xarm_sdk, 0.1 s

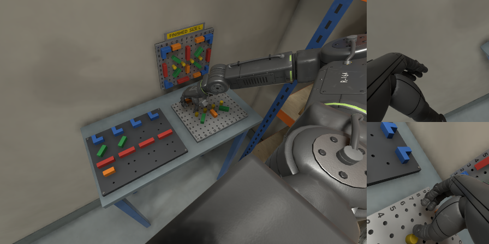R 464 -365 947, -3 -1 -100, 96 29 -3, 31, tips 12 17 105, 20 60 105, 6 61 105, -8 34 56, -18 33 50. L 460 220 1209, 0 0 -100, -100 0 0, 81, tips 13 10 103, 18 -89 104, 3 -90 105, -11 -90 102, -24 -88 86. Base. Head -38 53. Camera 111 -47 1480, 47 -37 -80, -62 -78 0
right.set_servo_cartesian([464.4, -364.8, 947.3, -178.3, -0.2, 106.7])
right.set_gripper_position(323)
right.move_thumb(12.3, 17.5, 104.7)
right.move_index(19.9, 60.5, 105.4)
right.move_middle(5.7, 61.0, 105.1)
right.move_ring(-8.0, 33.6, 55.8)
right.move_little(-17.8, 33.1, 49.9)
left.set_servo_cartesian([459.8, 219.6, 1208.8, 179.9, 0.1, -90.0])
left.set_gripper_position(850)
left.move_thumb(12.6, 10.3, 103.3)
left.move_index(17.7, -89.0, 104.3)
left.move_middle(3.3, -89.5, 105.2)
left.move_ring(-10.5, -90.1, 102.1)
left.move_little(-23.7, -87.9, 85.7)
base.move(0.0, 0.0, 0.0)
head.move(-38.5, 52.9)

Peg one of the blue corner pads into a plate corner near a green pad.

right.set_servo_cartesian([481.5, -344.6, 948.3, -179.1, 0.0, 88.3])
right.set_gripper_position(326)
right.move_thumb(12.5, 17.2, 104.7)
right.move_index(19.8, 60.5, 105.4)
right.move_middle(5.7, 60.9, 105.1)
right.move_ring(-8.0, 34.1, 55.6)
right.move_little(-17.4, 33.2, 49.3)
left.set_servo_cartesian([459.9, 219.6, 1208.8, 180.0, 0.1, -90.0])
base.move(-0.1, -0.1, 0.0)
